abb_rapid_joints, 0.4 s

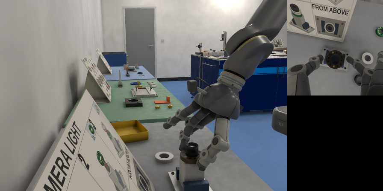R joints -22 8 -8 127 -28 21 121, 582 92 104, 49 -2 -87, -4 -100 0, 72, tips 0 -49 176, 30 124 157, 0 46 178, -30 123 159. Torso joints 692. Base. Camera 865 568 376, -30 -92 -23, -95 32 -2
MoveAbsJ [-21.8,8.0,-8.2,127.1,-27.8,20.7,120.9], vmax, fine, tool0;
g_MoveTo 72.3;
Set_thumb [0.0,-49.3,176.2];
Set_index [30.3,124.3,157.3];
Set_middle [0.0,46.3,178.3];
Set_ring [-30.3,122.7,158.8];
Set_torso [692.2];
Set_base [0.0,0.0,0.0];

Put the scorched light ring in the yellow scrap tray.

MoveAbsJ [-21.9,8.0,-8.2,127.2,-27.9,20.5,121.1], vmax, fine, tool0;
g_MoveTo 62.4;
Set_thumb [0.0,-44.3,176.2];
Set_index [30.3,123.4,157.5];
Set_middle [0.0,41.3,178.3];
Set_ring [-30.3,125.2,156.4];
